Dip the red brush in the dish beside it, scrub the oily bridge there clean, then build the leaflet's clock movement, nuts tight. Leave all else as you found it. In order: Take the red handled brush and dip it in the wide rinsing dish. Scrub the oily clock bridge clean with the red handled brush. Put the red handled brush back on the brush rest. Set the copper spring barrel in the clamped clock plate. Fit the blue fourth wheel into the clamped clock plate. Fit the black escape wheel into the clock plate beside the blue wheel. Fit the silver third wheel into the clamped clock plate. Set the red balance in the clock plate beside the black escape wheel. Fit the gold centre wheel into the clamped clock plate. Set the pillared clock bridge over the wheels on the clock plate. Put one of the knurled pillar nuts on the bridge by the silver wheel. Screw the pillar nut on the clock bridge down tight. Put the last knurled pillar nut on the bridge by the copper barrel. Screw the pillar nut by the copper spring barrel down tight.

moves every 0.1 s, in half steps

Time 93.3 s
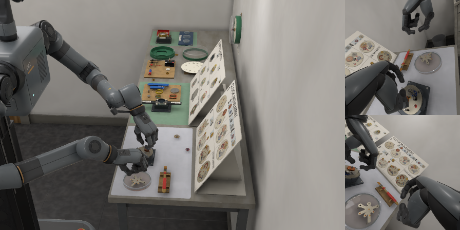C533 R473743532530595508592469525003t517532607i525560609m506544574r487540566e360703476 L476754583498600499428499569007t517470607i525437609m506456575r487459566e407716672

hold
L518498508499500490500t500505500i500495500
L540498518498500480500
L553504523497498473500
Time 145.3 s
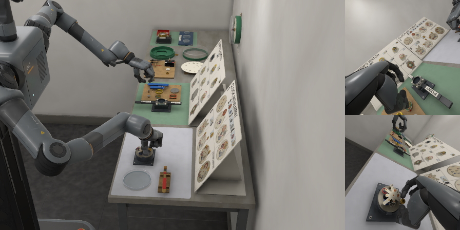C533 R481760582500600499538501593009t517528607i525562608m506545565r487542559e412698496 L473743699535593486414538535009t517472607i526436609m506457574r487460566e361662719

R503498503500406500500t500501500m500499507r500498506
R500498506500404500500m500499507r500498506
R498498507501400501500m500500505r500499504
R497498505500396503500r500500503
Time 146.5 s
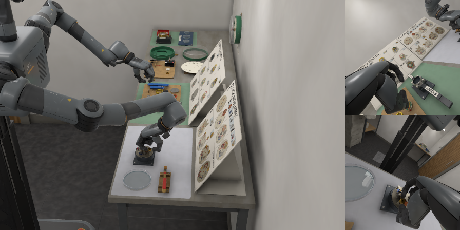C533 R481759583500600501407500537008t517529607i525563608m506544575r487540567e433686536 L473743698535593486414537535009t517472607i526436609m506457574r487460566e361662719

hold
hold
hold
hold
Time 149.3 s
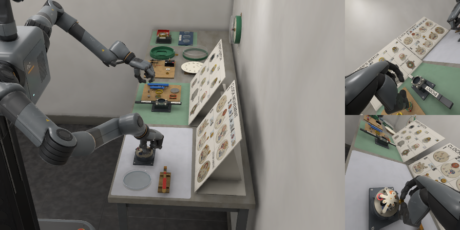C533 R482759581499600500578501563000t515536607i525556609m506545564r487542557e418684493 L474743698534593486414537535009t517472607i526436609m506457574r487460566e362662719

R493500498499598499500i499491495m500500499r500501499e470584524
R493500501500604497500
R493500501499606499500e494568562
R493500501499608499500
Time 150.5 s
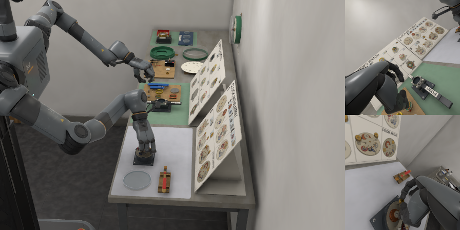C533 R479759581501600501525501403000t515536607i525556609m506545563r486543556e420706532 L473743698535593486414538535009t517472607i526436609m506457574r487460566e362662719

R501500504499522501500
R501500504
R500500503499500501500
hold
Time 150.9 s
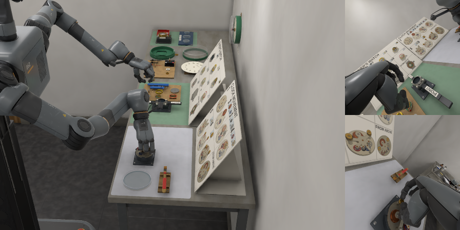C533 R479759581501600500519500402000t515536607i525556609m506545563r486543556e423702533 L473743698535593486414538535009t517472607i526436609m506457574r487460566e362662719

Rt505507497i499491494
hold
hold
R501500504499494501500t502504498i499495497
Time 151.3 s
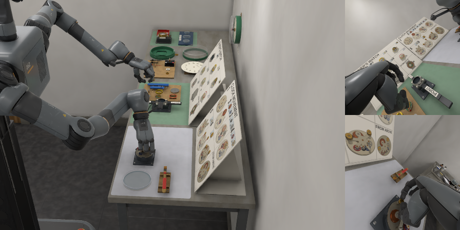C533 R479759581501600500519500402000t516536607i525556609m506545563r486543556e423702533 L473743699535593486414538535009t517472607i526436609m506457574r487460566e361662719

R503500503499490501500t500501500i500499500
R503500503500480500500t499499500i500501500
R503500500500466500500t500499500i500501500
R504500499500438500500t500498500i500501500e509478444
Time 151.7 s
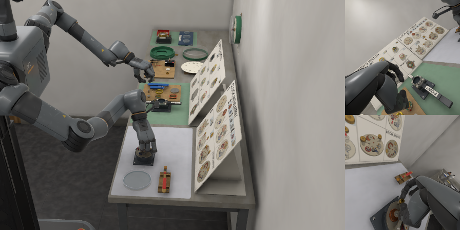C533 R480759582501600500539500408001t515534607i525559609m506545563r486543556e423701529 L473743699535593485414538535009t517472607i526436609m506457574r487460566e361662719

R504500499500410500500t500497500i500502500
R503500497500396500500t500495500i500503499
R503500497500394500500e496452409
R503498497500394500500t501499500i500502500m500499503r500499503
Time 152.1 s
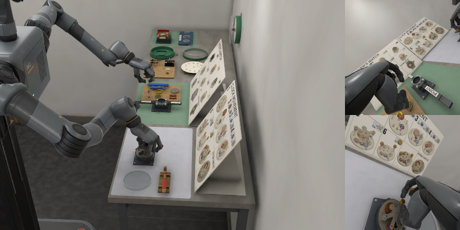C533 R480759581500600500592500461007t515529607i525562609m506545563r486542556e424693511 L473743699535593485414538535009t517472607i526436609m506457574r487460566e361662719

R503498500500394500500m500499507r500499505e487446420
R504498502501394499500t502500500m500498507r500500506
R504500502501394499500i500501500m500500506r500499506e492442446
R504500502503394500500m500501505r500499505
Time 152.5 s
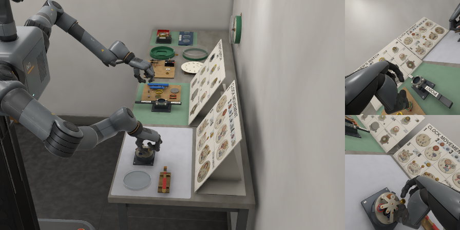C533 R481760582500600499592500539006t517530607i525563609m506543571r487541563e422681496 L473743699535593486414537535009t517472607i526436609m506457574r487460566e362662719

R504498502501398501500r500499504
R504496502501416499500t500500501e526416509
R505498503501436499500m500500501
R501500504501444501500
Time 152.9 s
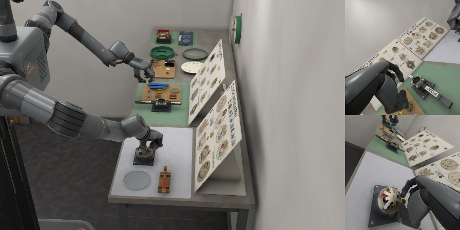C533 R481760582500600500555500584007t517530608i525563609m506544574r487541566e427664498 L473743699535593486414537535009t517472607i526436609m506457574r487460566e361662719

R498500507501448501500
R504498502501454499500
R509496498499460499500
R509494498499462499500e516458596
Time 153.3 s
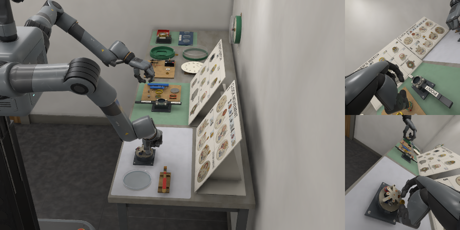C533 R482759583501600500524500597007t517529608i525563609m506544575r487541566e436642522 L473743699535593486414537535009t517472607i526436609m506457574r487460566e361662719

R500498500499460501500e508500541
R496502498500458503500e505522512
R497502500501438501500t500501499e508542512
R496502501500412500500e510560523
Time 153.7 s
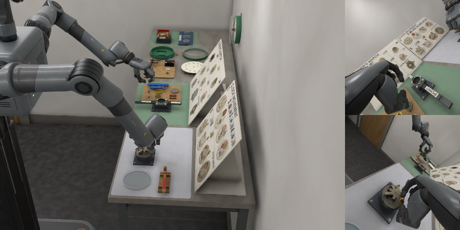C533 R482759583501600501482499598007t517530608i525563609m506544575r487541566e437646528 L473743698535593486414537535009t517472607i526436609m506457574r487460566e361662719

R496502504499398501500e509576535
R494502505499396501500e505590541
R496500504500394500500e496602547
R496502498501398501500e487608560
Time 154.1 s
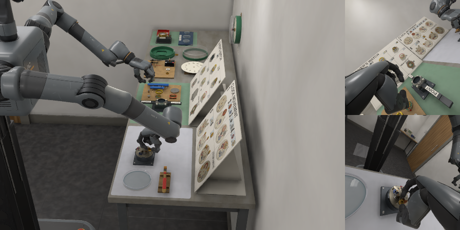C533 R481759584501600500417501556007t517530607i525563609m506544575r487541566e438664537 L473743699535593486414537535009t517472607i526436609m506457574r487460566e361662719

R497502497500432503500
R497500503
R497498503500494500500
hold
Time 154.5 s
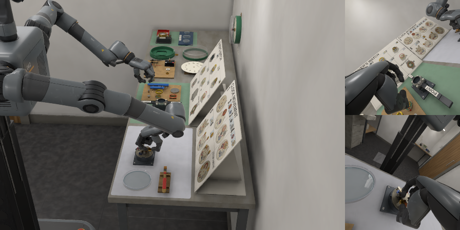C533 R480759584500600500407500537007t517530607i525563609m506544575r487541566e436673543 L473743699535593485414537535009t517472607i526436609m506457574r487460566e361662719

hold
R500502500500504500500i500498500e499508496
R500502500500506500500t500504500i499495500e499508490
R500500500500506500500e499502490
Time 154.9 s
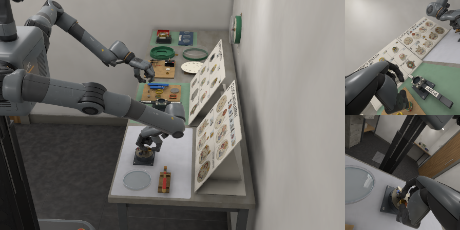C533 R481759583500600500408500540004t517531607i525560609m506544575r487541566e436673542 L473743699535593486414537535009t517472607i526436609m506457574r487460566e362662719

R500500500500510500500t500499500i499495500e501500486
R500500500500518500500i499495500e501496477
R500500500500528500500i499495500
R501500499501558499500t501500500i500499499
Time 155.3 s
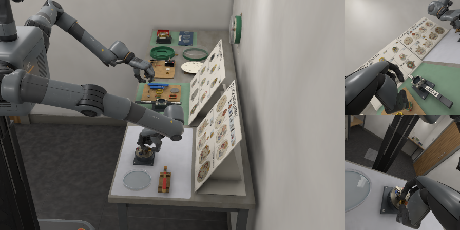C533 R481759584500600499417501556003t517530607i525555610m506544575r487541566e437672538 L473743699535593485414538535009t517472607i526436609m506457574r487460566e362662719

R504500496501590499500t501504499i500498498m500500499
R506498495500604500500t501507498i500496497m500500497r500500497
R504498496500606500500t501509497i499493496
R504498496501606499500t501508497i499492496m500500497r500500497
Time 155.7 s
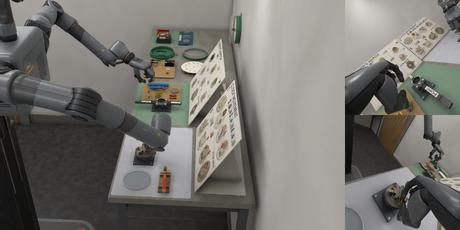C533 R481760583500600499479501598000t517533607i525555608m506544572r487541564e436663517 L473743698535593486414538535009t517472607i526436609m506457574r487460566e362662719

R504498496501606499500m500500497r500500497
R504498496501606499500t502508497i499491496m500500497
R504498496501606499500m500500497r500500497
R504498496500606500500m500500497r500500497
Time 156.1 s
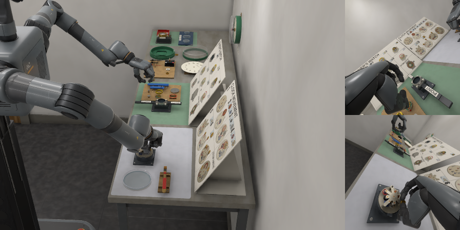C533 R481759583500600500555500583000t516533607i525554609m506544568r487541560e432654507 L473743699535593486414538535009t517472607i526436609m506457574r487460566e362662719

R503500495500606500500m500500497e511456533
R503500495499606499500m500500497r500501497e509488525
R500500494499606499500
R498502491497606500500m500501498
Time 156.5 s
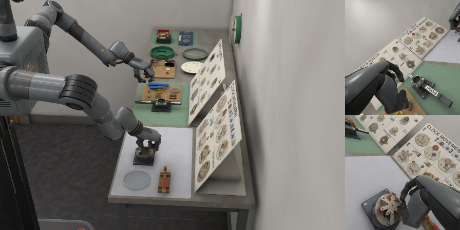C533 R481759582500600501598500518000t516534607i525554609m506544565r487542557e434650512 L473743699535593485414538535009t517472607i526436609m506457574r487460566e361662719

R496502493497606500500r500501499
R495502494497606500500e517532558
R495502494497606500500e515534565
R493502495497604500500e509538561 L500498497
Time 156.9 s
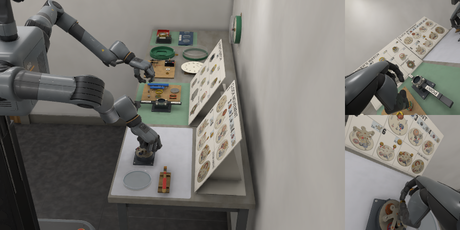C533 R481759582500600501582500443000t517534607i525555609m506545564r486542556e438656524 L473744699535593486414537535009t517472607i526436609m506457574r487460566e361662719

R492502497497604500500e505548560
R493502498499606501500e501550558
R492502500500598500500 L496498498
R490502501500562500500
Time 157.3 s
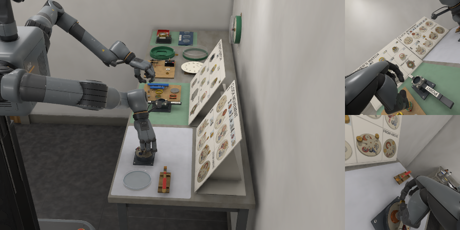C533 R480759582500600500523500403000t517534607i525555610m506545564r486542556e438666536 L474744699534593486414537535009t517472607i526436609m506457574r487460566e362662719

hold
hold
R493502501500500500500
hold
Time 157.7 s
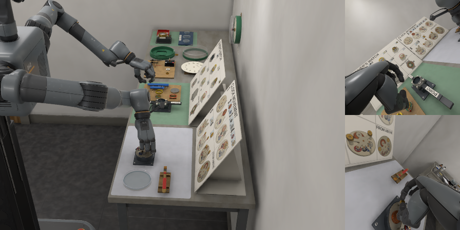C533 R480759582500600500518500402000t517533607i525555610m506545564r486542556e438668537 L474743698534593486414537535009t517472607i526436609m506457574r487460566e362662719

hold
R493502501500494500500t501506498i500493496
R493502501500488500500t500502500i500498499
R494502500501480499500t500499500i500501500
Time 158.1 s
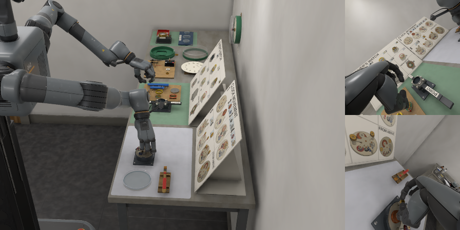C533 R480759582500600499523500403001t517533607i525556610m506545564r486542556e438668537 L474743699534593485414537535009t517472607i526436609m506457574r487460566e362662719

R494502500501466499500t500498500
R499502499501436499500t500498500i500501500e502468466
R501502499501408499500t500497500i500501499
R503500500500394500500t500495500i501505499m500500502r500499502e496450442
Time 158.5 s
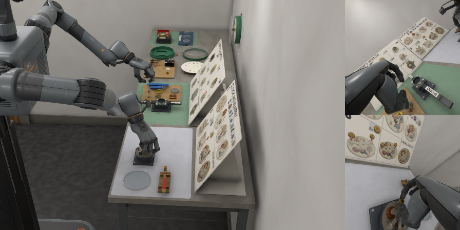C533 R480759581500600500568499427005t518530607i525559610m506545564r486542556e438662530 L473743699535593485414538535009t517472607i526436609m506457574r487460566e362662719

R504500502500390500500t500497500i501506498m500499505r500499505
R506500500501390499500t500500501i501505499m500498507r500499505e488460436
R506500500503392500500i500502500m500499507r500499506
R504500502501392501500i500499500m500500506r500499505e482472441
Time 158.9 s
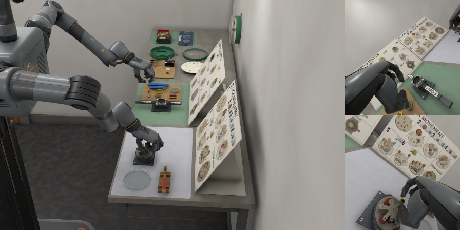C533 R481759581500600500600500497008t518529608i526564609m506543572r487541563e436653517 L473743699535593485414537535009t517472607i526436609m506457574r487460566e362662719

R504498502501390499500t500501500r500499504
R503500503501390499500i500499500r500500503e483490454
R501500501501392501500
R501500501501392501500
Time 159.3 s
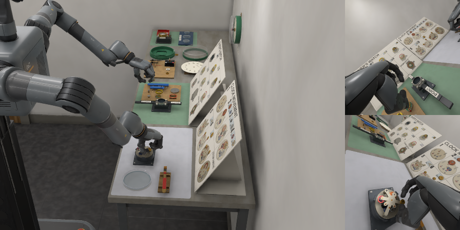C533 R481759582500600500572500570007t518529608i525563609m506544574r487540567e433650509 L473743698535593486414538535009t517472607i526436609m506457574r487460566e362662719

R501502501500390500500
R503500500501390499500
R500500500501392501500
R499500501501392501500
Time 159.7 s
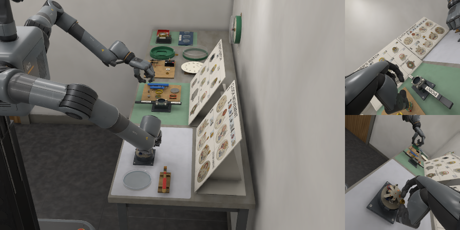C533 R482759583500600500500500600007t518530608i525563609m506544574r487540567e434657510 L473743698535593486414537535009t517472607i526436609m506457574r487460566e362662719

R498500504500392500500
R497500503500392500500
R496500501500392500500
R496500501500392500500
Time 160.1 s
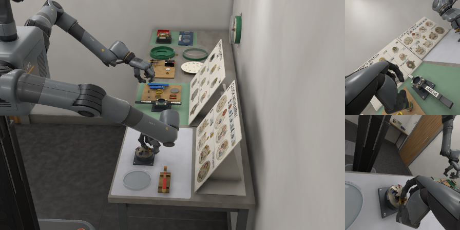C533 R481759584501600501428500570007t518530608i525563609m506544574r487540567e437666528 L473743699535593486414537535009t517472607i526436609m506457574r487460566e362662719

R494500500499398501500e489572604
R496498498499436501500
hold
L499498499
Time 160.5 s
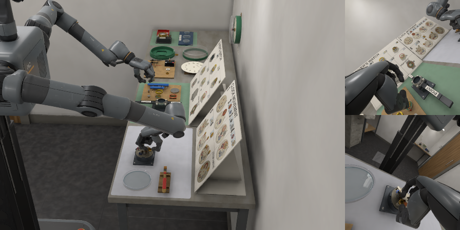C533 R481759584500600500408500538007t518530608i525563609m506544574r487540567e436676541 L473743699535593485414538535009t517472607i526436609m506457574r487460566e362662719

hold
hold
hold
Rt500504500i500495500
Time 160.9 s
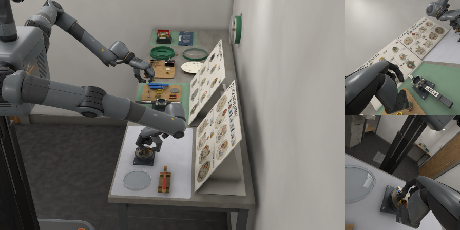C533 R480759584500600500408500538007t518530608i525563609m506544574r487540567e436676542 L473743699535593486414537535009t517472607i526436609m506457574r487460566e362662719

R500500500500504500500
R500500500500506500500t500501500i500495500
R500500500500510500500t500498500i500495500
R500500500500516500500i500495500
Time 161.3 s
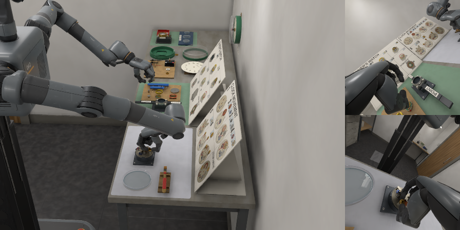C533 R481759584500600500410500544003t517530608i525557609m506544574r487540567e436675540 L473743699535593486414537535009t517472607i526436609m506457574r487460566e362662719

R501498499500530500500t500501499i500499499
R503500497500560500500t501505498i500497497m500500499r500500498
R504500496500588500500t501509496i500494495m500500497r500500497
R504500496501602499500t501509496i499493496
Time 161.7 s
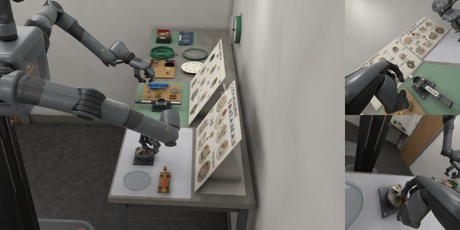C533 R481760583500600499442501582001t517533607i525556608m506544572r487541565e437670527 L473743699535593485414537535009t517472607i526436609m506457574r487460566e362662719

R503498497501606499500t501509497i499492497m500500497r500500497
R502496496501608499500i499492496m500500497r500500497
R502498496500606500500m500500497
R502500496500606500500t503507497m500500497r500500497
